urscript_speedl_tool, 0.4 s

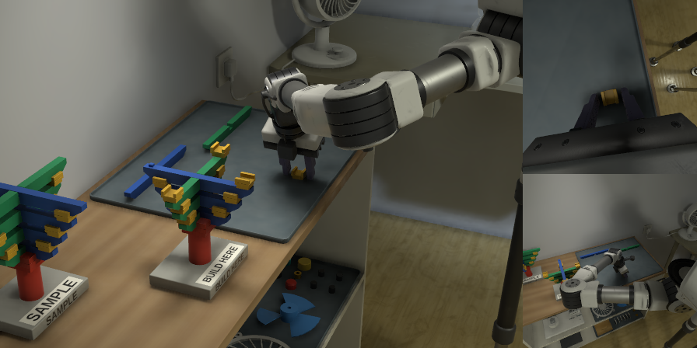R 79 793 1552, 14 93 35, 92 0 -39, 40. Base. Camera 814, 0 46 89, 100 -1 0

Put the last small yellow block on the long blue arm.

speedl(in_tool([0.000, 0.000, 0.000, 0.00, 0.00, 0.00]), a=5)
rq_move(255)
set_base([0.000, 0.000, 0.000])
